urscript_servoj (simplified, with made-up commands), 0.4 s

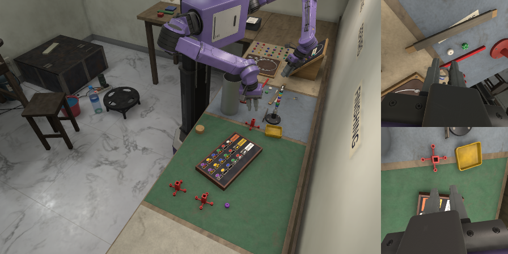R joints 116 48 51 108 -62 -61 -54, 517 -180 162, 16 21 -97, 83 50 24, 20. L joints 131 45 20 113 -32 -55 26, 405 239 112, -20 -27 -94, -21 -93 31, 20. Torso joints 802. Base. Camera 1038 -969 930, -56 44 -70, 63 78 -1
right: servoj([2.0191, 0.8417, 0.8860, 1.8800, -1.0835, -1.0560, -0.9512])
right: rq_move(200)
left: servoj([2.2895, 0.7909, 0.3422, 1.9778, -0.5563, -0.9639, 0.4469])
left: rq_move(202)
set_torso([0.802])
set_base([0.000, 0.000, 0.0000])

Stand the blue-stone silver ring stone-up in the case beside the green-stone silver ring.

right: servoj([2.1022, 0.7843, 0.9773, 2.1740, -1.2887, -0.9270, -0.8141])
left: servoj([2.0791, 0.5767, 0.5767, 1.7360, 0.1079, -1.1421, 0.9461])
left: rq_move(255)
set_torso([0.803])
